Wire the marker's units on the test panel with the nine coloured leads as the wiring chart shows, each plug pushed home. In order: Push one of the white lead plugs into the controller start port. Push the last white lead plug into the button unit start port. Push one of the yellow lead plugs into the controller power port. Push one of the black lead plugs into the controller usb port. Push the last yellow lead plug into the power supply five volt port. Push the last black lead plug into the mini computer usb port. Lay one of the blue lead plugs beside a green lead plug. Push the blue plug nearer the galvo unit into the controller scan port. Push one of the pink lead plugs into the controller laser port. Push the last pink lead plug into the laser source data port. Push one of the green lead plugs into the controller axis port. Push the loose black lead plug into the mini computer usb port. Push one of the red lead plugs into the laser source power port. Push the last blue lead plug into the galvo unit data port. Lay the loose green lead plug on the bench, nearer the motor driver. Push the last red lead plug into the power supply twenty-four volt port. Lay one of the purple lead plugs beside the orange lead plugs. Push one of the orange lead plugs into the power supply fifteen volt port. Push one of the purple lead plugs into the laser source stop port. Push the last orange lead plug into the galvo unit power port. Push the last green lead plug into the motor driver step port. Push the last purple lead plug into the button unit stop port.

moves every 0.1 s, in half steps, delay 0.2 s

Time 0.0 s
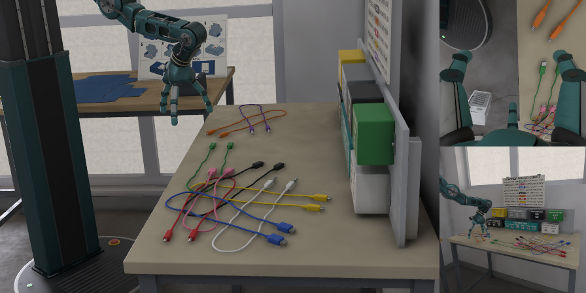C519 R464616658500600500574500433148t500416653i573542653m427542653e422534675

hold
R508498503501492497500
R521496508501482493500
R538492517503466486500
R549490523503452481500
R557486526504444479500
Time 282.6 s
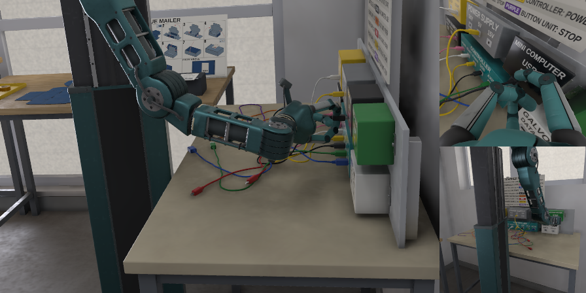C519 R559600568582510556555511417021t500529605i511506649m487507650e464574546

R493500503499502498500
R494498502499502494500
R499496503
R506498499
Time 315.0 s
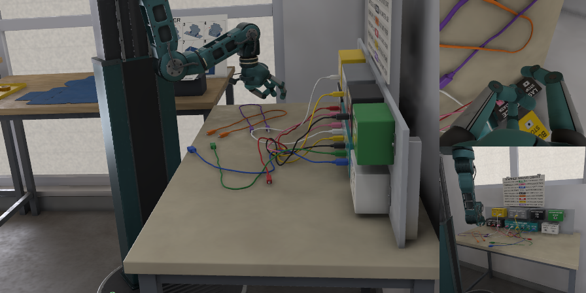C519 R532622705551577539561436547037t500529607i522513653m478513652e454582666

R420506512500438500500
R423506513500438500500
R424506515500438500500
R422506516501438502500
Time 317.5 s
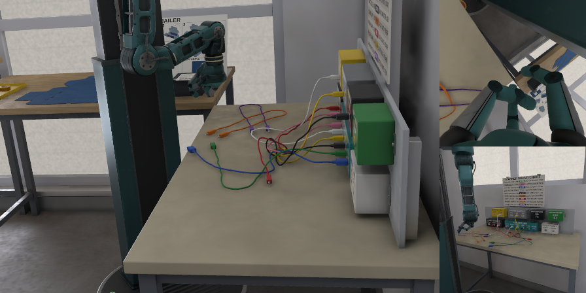C519 R478619715470577557464436568037t500529607i522513653m478513652e437574655

hold
B500500497
B498500486
B497500471
B495500455
B494500443
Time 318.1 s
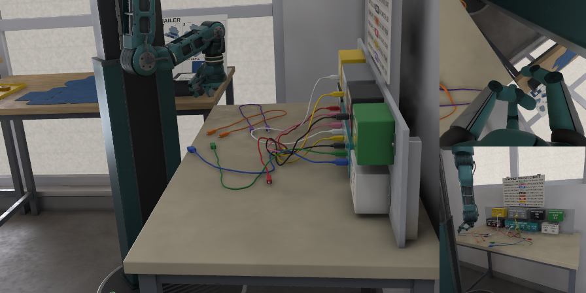C519 R479619714471576558466436568037t500529607i522513653m478513652e436574656

B493500434
B493501428
B493501425
R501500497500502500500 B492501426
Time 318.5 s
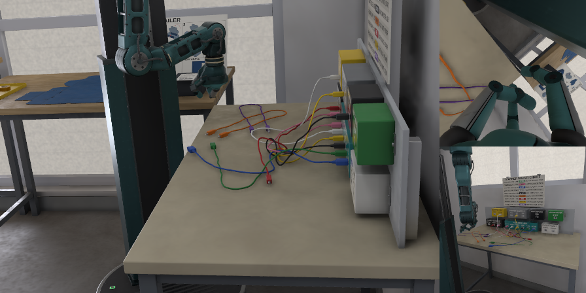C519 R483619709481577562478436573037t500529607i522513653m478513652e430574659

B493501431
B494500439
B495500450
R500500500 B496500463
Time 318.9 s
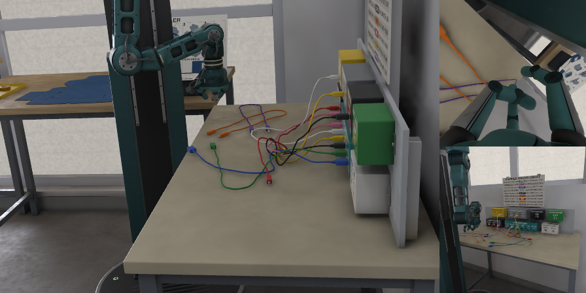C519 R487619702495576564495436576037t500529607i522513653m478513652e425574663

B497500478
R501500502500498500500 B501500491
B512500491
B528500482
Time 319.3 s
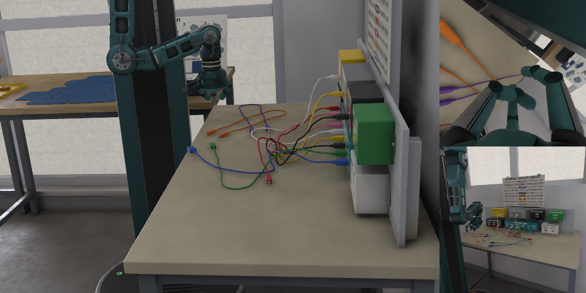C519 R488619698501577564502436576037t500529607i522513653m478513652e423574665

B542499469
R499498487 B552498461
B557498457
B557498459
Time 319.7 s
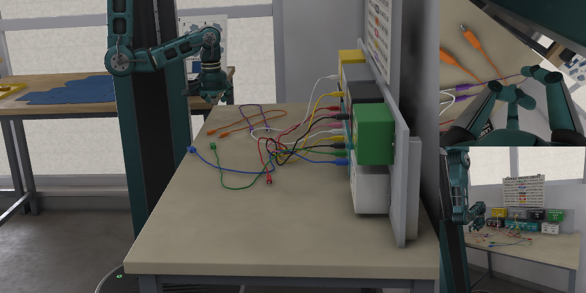C519 R488619687504577564505436577037t500529607i522513653m478513652e422574656

B550498463
B539499470
B525499482
hold
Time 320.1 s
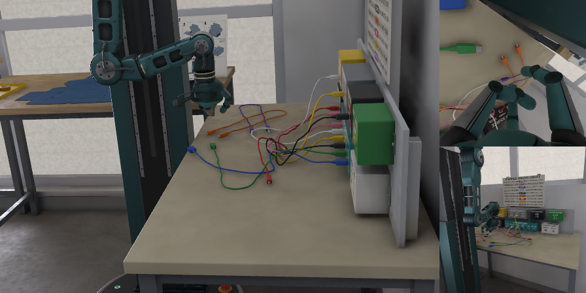C519 R487618656512576564514435575037t500529607i522513653m478513652e418574635

hold
B500500500
B502500498
R499500498 B504500497
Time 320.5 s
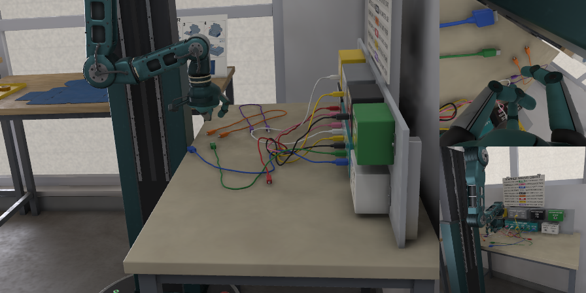C519 R486618648514576563517435575037t500529607i522513653m478513652e416574629

B505500496
B506500496
B507500495
B508500494
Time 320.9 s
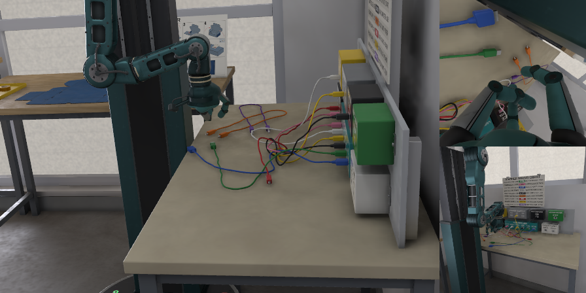C519 R486618646514576563517436574037t500529607i522513653m478513652e415574627

B508500493
B509500493
B510500493
B510500493
